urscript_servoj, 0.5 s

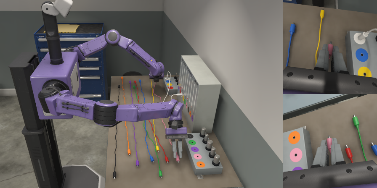R joints 98 37 67 67 -72 -116 -17, 622 -406 904, 1 -62 -79, -100 6 -6, 12. L joints 119 14 25 72 -54 -89 -28, 626 352 908, 10 70 -71, 99 -13 1, 12. Torso joints 699. Base. Camera 382 -1207 1684, 8 87 -50, 100 -8 2
servoj([1.7180, 0.6494, 1.1697, 1.1718, -1.2508, -2.0276, -0.2991]) # right
rq_move(221) # right
servoj([2.0715, 0.2368, 0.4331, 1.2627, -0.9374, -1.5579, -0.4864]) # left
rq_move(221) # left
set_torso([0.699])
set_base([0.000, 0.000, 0.0000])

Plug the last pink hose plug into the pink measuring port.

servoj([1.7759, 0.7755, 1.2926, 1.1714, -1.1076, -1.8971, -0.2961]) # right
rq_move(254) # right
servoj([2.2306, 0.1969, 0.5779, 1.4676, -1.0628, -1.4928, -0.6130]) # left
rq_move(254) # left
set_base([0.000, 0.000, -0.0005])
